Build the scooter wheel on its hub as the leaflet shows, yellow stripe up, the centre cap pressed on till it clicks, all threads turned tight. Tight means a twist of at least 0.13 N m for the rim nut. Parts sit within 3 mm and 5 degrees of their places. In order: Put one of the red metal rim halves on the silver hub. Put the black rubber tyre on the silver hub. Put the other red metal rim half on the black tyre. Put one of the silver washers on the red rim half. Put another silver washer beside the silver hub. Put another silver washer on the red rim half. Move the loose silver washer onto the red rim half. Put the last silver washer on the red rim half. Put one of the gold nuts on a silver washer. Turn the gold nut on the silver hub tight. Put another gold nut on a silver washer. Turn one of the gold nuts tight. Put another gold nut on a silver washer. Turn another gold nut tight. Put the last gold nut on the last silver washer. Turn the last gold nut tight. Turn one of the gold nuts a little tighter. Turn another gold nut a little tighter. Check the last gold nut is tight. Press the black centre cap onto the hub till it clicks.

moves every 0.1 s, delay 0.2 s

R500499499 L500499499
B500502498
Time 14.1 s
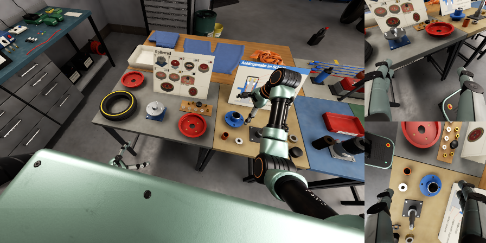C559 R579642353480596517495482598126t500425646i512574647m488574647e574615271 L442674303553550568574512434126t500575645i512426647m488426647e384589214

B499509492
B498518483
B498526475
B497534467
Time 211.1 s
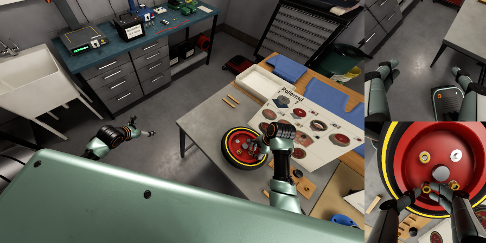C559 R596677308500600500497500600016t500483645i512516647m488516646e580629231 L448664335524579556592500461107t500563645i512439647m488438647e394612234

R501499500500445500500
R501499500500445500500
R501500500500445500500
R500501500500446500500
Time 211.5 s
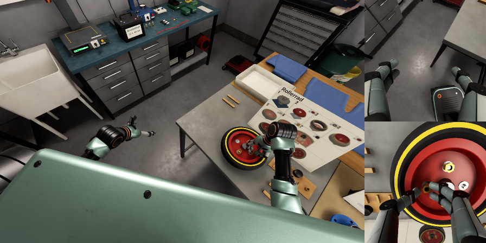C559 R596676309500600500424500565016t500483645i512516647m488516646e580629232 L448664335524579556592500461107t500563645i512439647m488438647e394612234

R500502501500445500500
R500504501500445500500
R499506500501446500500
R499505500501458500500
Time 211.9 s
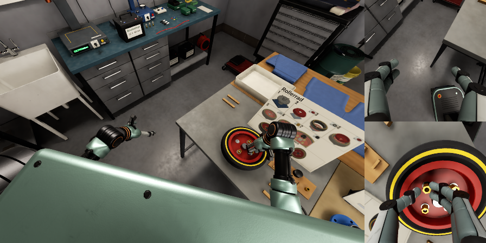C559 R597677309500600499401500487016t500483645i512516647m488516646e580629232 L448664335524579556592500461107t500563645i512439647m488438647e394612234

R500502499500480500500
hold
hold
R500499499t500504500i500496500m500497500
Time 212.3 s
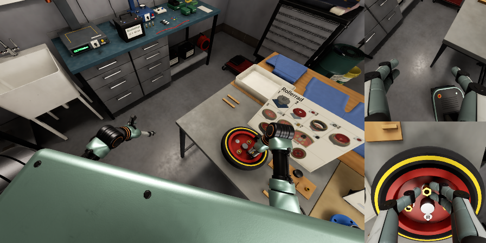C559 R596679310500600500425500434016t500483645i512516647m488516646e580629232 L448664335524579556592500461107t500563645i512439647m488438647e394612234

R500499499500501500500i500495500m500496500
R500499499500503500500t500504500i500495500
R500499499500509500500t500504500i500494499m500501500
R501500499500527500500t500499500i500494499
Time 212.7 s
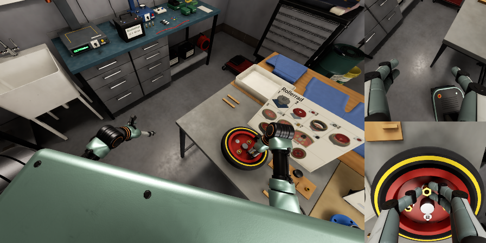C559 R596679310500600500424500435011t500486645i512514647m488514647e580629232 L448664335524579556592500461107t500563645i512439647m488438647e394612234

R501500498500545500500t500499500i500493499
R500499498500553500500
R500499499501554500500i500493499
R500500499501554500500t500502499i500497499m500499500
